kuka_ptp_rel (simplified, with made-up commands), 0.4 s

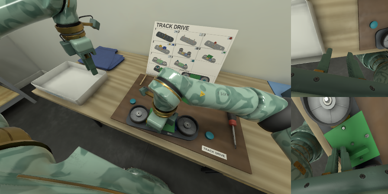R joints 90 5 -82 116 -144 127 165, 339 34 59, 1 0 -100, 98 -21 1, 8. L joints 130 74 -98 119 153 -130 70, 408 351 191, 0 0 -100, -39 -92 0, 35. Torso joints 248. Base. Camera 176 28 426, 59 23 -78, 36 -93 0

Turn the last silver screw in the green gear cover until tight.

R: PTP_REL {A1 7.02, A2 0.75, A3 -5.76, A4 -0.05, A5 11.27, A6 -11.83, A7 -42.40}
R: GRIP(11.6)
